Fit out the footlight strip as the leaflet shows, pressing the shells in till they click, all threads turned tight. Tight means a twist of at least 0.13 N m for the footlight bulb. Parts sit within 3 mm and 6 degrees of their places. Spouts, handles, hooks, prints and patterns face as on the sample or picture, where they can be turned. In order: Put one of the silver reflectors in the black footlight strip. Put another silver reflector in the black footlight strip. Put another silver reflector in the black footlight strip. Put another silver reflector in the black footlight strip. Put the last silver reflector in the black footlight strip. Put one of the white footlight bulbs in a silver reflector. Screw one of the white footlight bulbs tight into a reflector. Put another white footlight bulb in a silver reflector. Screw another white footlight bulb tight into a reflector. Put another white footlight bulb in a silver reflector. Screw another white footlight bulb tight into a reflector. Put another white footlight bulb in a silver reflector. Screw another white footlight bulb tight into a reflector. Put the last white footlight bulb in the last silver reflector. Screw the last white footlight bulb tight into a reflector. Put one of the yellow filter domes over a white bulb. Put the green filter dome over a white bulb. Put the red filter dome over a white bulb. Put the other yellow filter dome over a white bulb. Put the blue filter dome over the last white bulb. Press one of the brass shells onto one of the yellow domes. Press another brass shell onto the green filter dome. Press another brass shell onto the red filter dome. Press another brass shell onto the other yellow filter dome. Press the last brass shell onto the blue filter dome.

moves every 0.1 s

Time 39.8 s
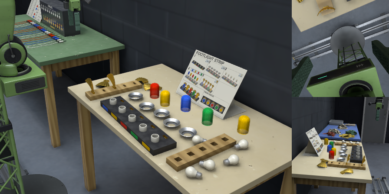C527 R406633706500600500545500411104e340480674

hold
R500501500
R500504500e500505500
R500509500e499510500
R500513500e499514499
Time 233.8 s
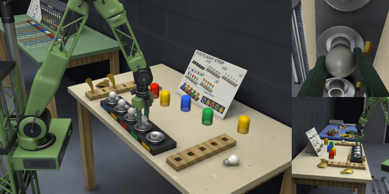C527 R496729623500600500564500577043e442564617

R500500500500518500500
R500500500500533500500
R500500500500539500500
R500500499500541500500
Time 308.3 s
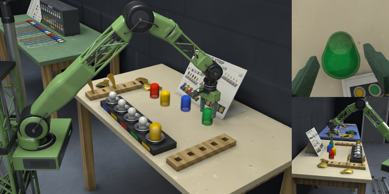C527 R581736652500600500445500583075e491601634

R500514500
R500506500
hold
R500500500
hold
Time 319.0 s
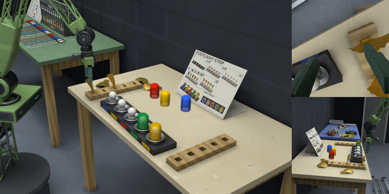C527 R419711711500600500464500593075e347557717

R530503507500498500500
R547505511500497500500
R558506513500496500500
R564508514500496500500
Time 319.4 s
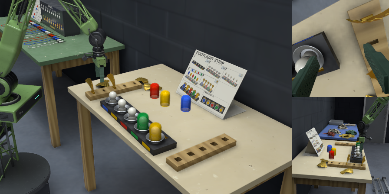C527 R438712715500600500460500592075e362563718

R565507514500496500500
R565506514500495499500
R565507514500495499500
R565507514500496499500
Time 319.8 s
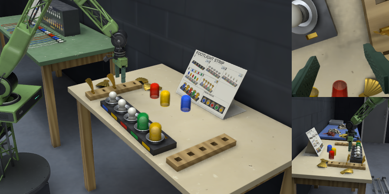C527 R463715720499600500455500589075e382573721

R566508514500496499500
R565508514500495499500
R564508514501495499500
R561508513501496499500
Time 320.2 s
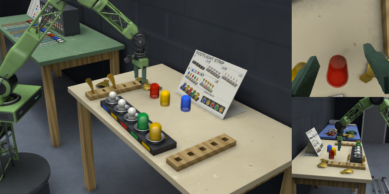C527 R491718726499600500449500586075e402588724

R556509511500497499500
R539510509500498499500
R521509505500498499500
R508504501
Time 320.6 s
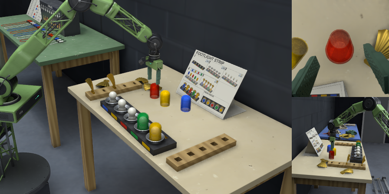C527 R512723731499600500445500584075e414599726

R503501500
hold
hold
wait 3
R500500499
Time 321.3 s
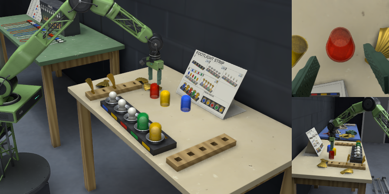C527 R513723731500600500444500583075e415599726

hold
hold
hold
R500513501
R501525501500501501500
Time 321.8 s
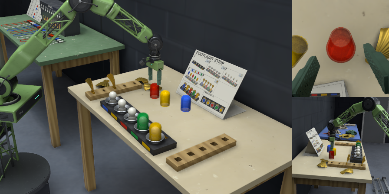C527 R513725731501600500444500583075e415600726

R501531501
R500527500500500500500
R499520500
R500515500
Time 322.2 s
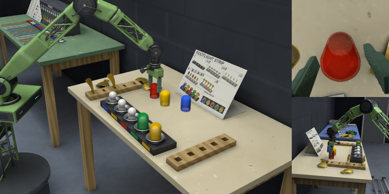C527 R513736731500600500445500584075e420605727

hold
R500501500
hold
hold
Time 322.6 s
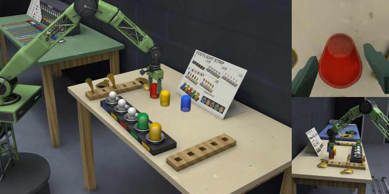C527 R513739731500600500445500583075e421606727

R500500500500500500478
hold
hold
hold
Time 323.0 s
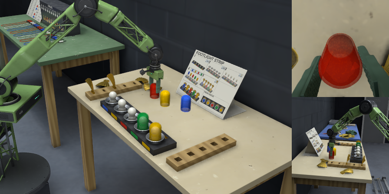C527 R513739731500600500445500583056e421606727

hold
hold
R500491498500500500496
R498483494
R492478481500502500500
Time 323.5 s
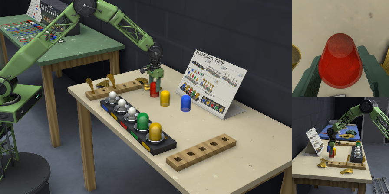C527 R513735730500600500445500583056e419604726

R488479466500504500500
R484478453500505500500
R481478446500505500500
R480479444500506500500
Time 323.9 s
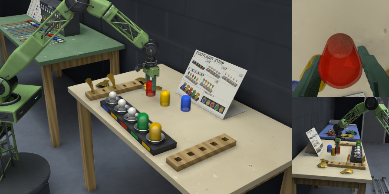C527 R506726711500600500451500587056e411596715

R479480443500506501500
R480480443499506501500
R480480443499506500500
R479479444500506500500
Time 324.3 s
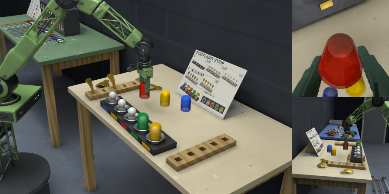C527 R497717686500600500459500591056e402589702

R479479443500506500500
R480480443500506500500
R480481444500505501500
R482484448499505501500
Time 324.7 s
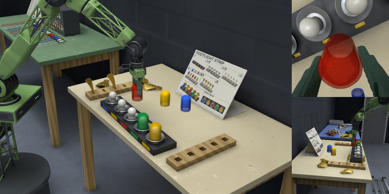C527 R487708661500600501467499594056e393584689

R484488455499505500500
R489494470
R494500484500502500500
R498503494
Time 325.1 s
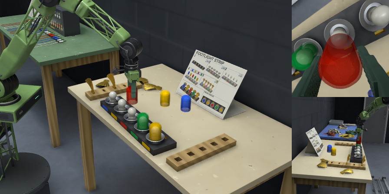C527 R482705647500600500472500596056e389583683

hold
hold
hold
R501511501
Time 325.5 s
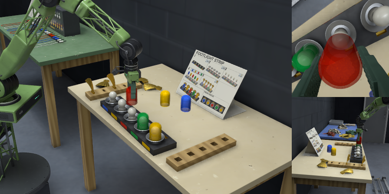C527 R482705646500600500473500596056e389583682

R501524501
R501532500
R500533500
R500532500
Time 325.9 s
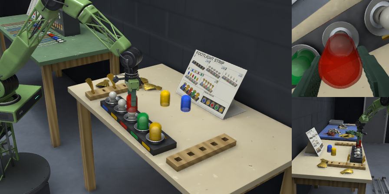C527 R482718646499600500473500596056e395588681

R500528500
R499520500
R500514500
R500509500
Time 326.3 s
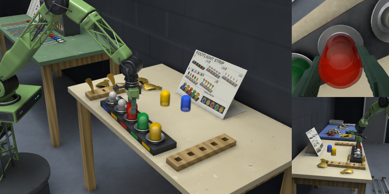C527 R482728646499600500473500596056e399592679

R500508500
R500505500
hold
hold
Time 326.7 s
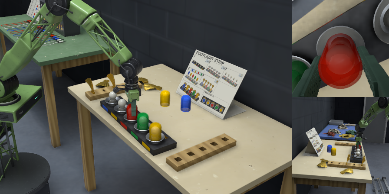C527 R482730646500600500473500596056e400593679

R500500500500500500519
hold
hold
hold
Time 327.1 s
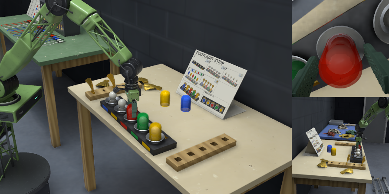C527 R482730646500600500473500596075e400593679

hold
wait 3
R500489500
R500477500
R500469500
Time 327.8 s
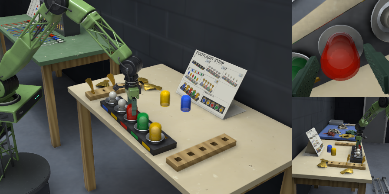C527 R482725646500600500473500596075e398591679

R501469502
R505477508
R513486516500499500500
R524495530
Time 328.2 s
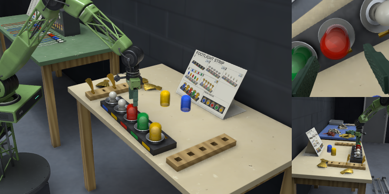C527 R485715650500600500472500596075e395587683

R531500542500499500500
R537504548
R537507549500499500500
R538507550
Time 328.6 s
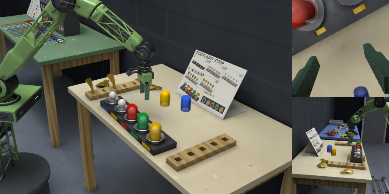C527 R500716670499600500471500596075e404593693

R538506550500498500500
R538507549
R537507549500499499500
R535507547500499499500
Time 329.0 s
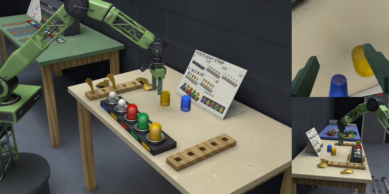C527 R517719691499600500469500595075e416602705

R531508542
R522510528
R512510515501499499500
R504506506
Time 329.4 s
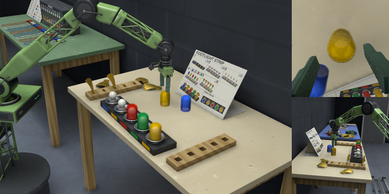C527 R527722704500600499468500595075e423609712

R502502502
R500499500500500500500
hold
R500502500
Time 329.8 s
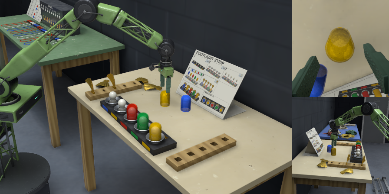C527 R527723705500600500468500595075e424610712

R500512499
R501524499
R501529499
R500527499
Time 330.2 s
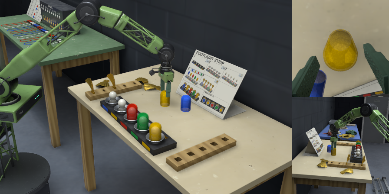C527 R528732705500600500468500595075e426613712

R500521500
R500514500
R500506500
hold
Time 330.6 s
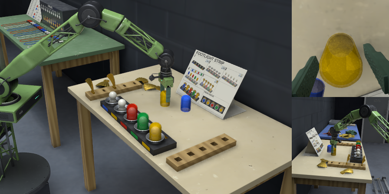C527 R528738704500600500468500595075e429616711

hold
hold
R499500500500500500478
hold
hold
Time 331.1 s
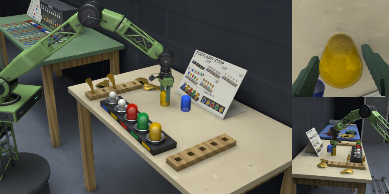C527 R528738704500600500468500595068e428616711

hold
hold
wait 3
R498486499500501500500
R493471496
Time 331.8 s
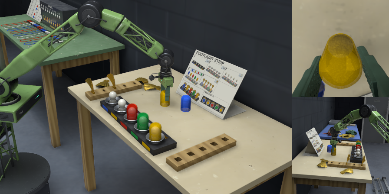C527 R527737704500600500468500595055e428615711

R478462487500503500500
R463464478500506500500
R452467471500508500500
R447472470500508500500
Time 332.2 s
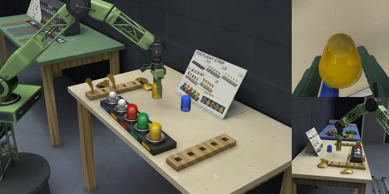C527 R513721696500600500476500597055e413599707

R446477469500508501500
R445477468500508501500
R445478468500508501500
R445478468500508500500
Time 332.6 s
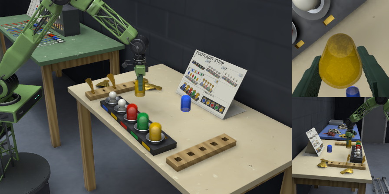C527 R489711682500600500488500599055e394583701

R448481470500508500500
R454485473500507501500
R469493482500505501500
R483500490
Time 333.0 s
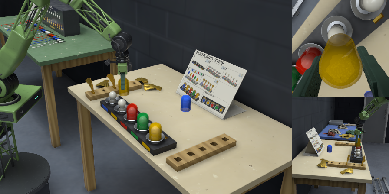C527 R470705672501600500497500600055e379573697

R494502496
R498501498
R500501500
hold
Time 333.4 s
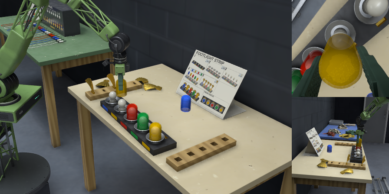C527 R467705670500600500498500600055e378573696

hold
hold
R500511500
R501524499
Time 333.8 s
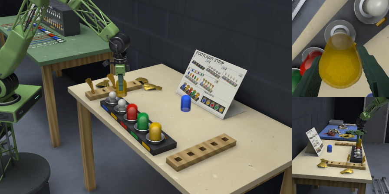C527 R467707671500600500498500600055e379574696

R501532499
R500532500
R500530500
R500528500
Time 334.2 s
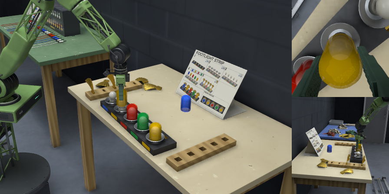C527 R467720670500600500498500600055e387579693

R500520500
R500514500
R499510500
R500508500
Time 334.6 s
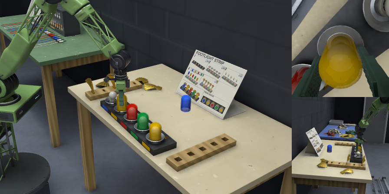C527 R467729670500600500498500600055e391582692

hold
R500501500
hold
hold
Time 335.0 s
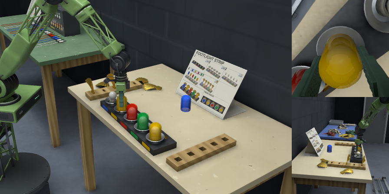C527 R468730670500600500498500600055e391582692

R500500500500501500520
hold
R500500500500500500500
hold
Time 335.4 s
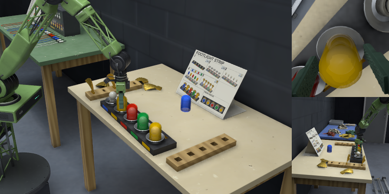C527 R468730670500600500499500600075e391582692

hold
hold
R500488500
R500476500
R500468500
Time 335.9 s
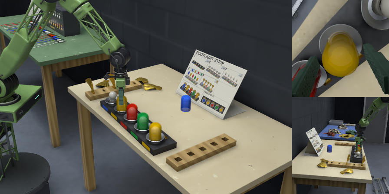C527 R468723670500600500499500600075e388580693

R502469501
R510477503500499500500
R522488505500498500500
R540497509500496501500
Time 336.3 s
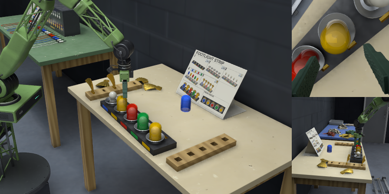C527 R472715671500600500497500600075e386578695

R554500512500494500500
R561504514500493500500
R562505514500494500500
R563506515500494500500
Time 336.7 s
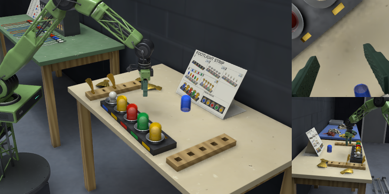C527 R501716678499600500487500599075e403590697

R563507515500493499500
R563507514500493499500
R563506515500494499500
R563507515500494499500
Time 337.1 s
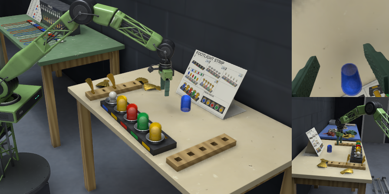C527 R529718684499600500477500597075e421608700

R562507514500494499500
R558508513500494499500
R551509511500495499500
R537509508500496499500
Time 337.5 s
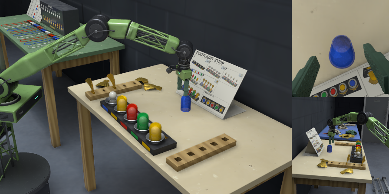C527 R550721688500600500470500595075e439632702

R522510505
R509505502
hold
hold
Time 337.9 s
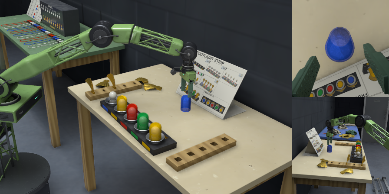C527 R556723690500600500468500595075e443640703

hold
R500513499
R500525498
R500531499
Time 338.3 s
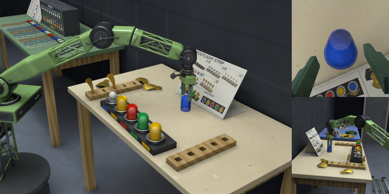C527 R556731689500600500468500595075e444642703

R500526500
R500520500
R500513500
R499506500
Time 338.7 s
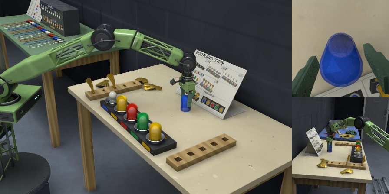C527 R556738689500600500468500595075e445644703

R500502500
hold
hold
R500500500500500500478
hold
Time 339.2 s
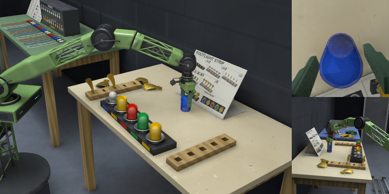C527 R556738689500600500468500595075e445645703

hold
hold
hold
hold
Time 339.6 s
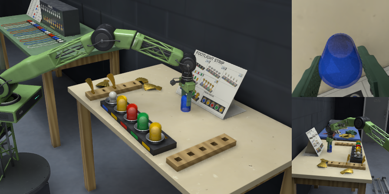C527 R556739689500600500468500595056e445645703

R498492500
R494484500
R480479501
R465480501
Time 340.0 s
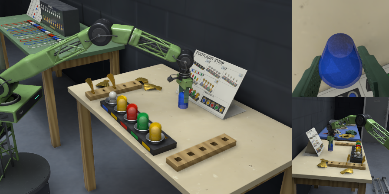C527 R550733690500600500468500595056e442638703

R452478501
R445480502
R442481502500501501500
R440481502
